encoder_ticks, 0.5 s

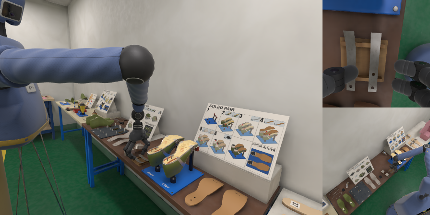R joints 95 31 -115 111 -67 -4 -31, 672 -107 50, 0 2 -100, -94 -34 0, 51, tips 0 -39 166, 15 35 164, -15 35 164. Torso joints 740. Base. Camera 463 -1005 537, 36 91 -19, 93 -37 3
3131,2396,740,3312,1288,2008,1691,51,0,-39,166,15,35,164,-15,35,164,740,0,0,2048

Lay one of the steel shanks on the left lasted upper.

3113,2391,734,3298,1298,1989,1683,31,0,-28,158,15,25,160,-15,25,160,740,0,0,2048
